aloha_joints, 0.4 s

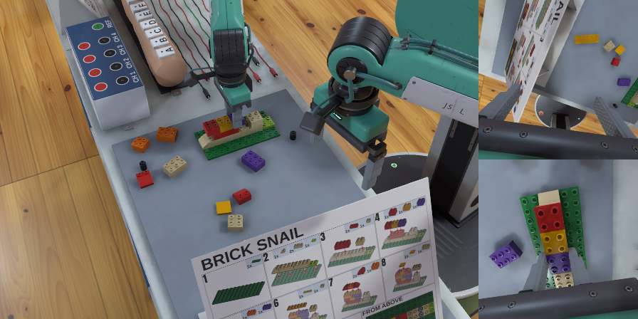R joints 100 53 -110 112 -89 76 -110, 534 -262 75, 0 1 -100, -21 -98 -1, 31. L joints 115 32 -93 88 111 -100 58, 601 148 347, 1 0 -100, 0 -100 0, 110. Torso joints 534. Base. Camera 1057 545 1020, -36 -55 -75, -81 58 -3
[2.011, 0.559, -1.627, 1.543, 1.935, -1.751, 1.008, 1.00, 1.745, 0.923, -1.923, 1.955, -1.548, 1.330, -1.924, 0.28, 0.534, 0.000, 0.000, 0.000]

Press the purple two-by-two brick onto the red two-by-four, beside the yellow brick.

[2.014, 0.560, -1.626, 1.543, 1.937, -1.753, 1.008, 1.00, 1.768, 0.919, -1.947, 1.958, -1.537, 1.318, -1.922, 0.44, 0.532, 0.000, 0.000, 0.000]
